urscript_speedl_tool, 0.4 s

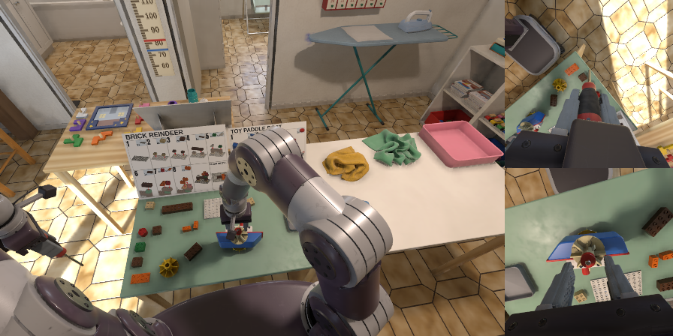R -51 751 361, 0 100 1, -100 0 -10, 46. L -499 568 222, 1 100 2, -76 0 64, 30. Base. Camera 901, 0 77 64, 100 0 0

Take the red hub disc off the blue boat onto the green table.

speedl(in_tool([0.001, -0.001, 0.022, 0.00, 0.00, 0.00]), a=5) # right
rq_move(130) # right
speedl(in_tool([0.001, 0.000, 0.000, 0.00, 0.00, 0.00]), a=5) # left
rq_move(199) # left
set_base([0.000, 0.000, 0.000])
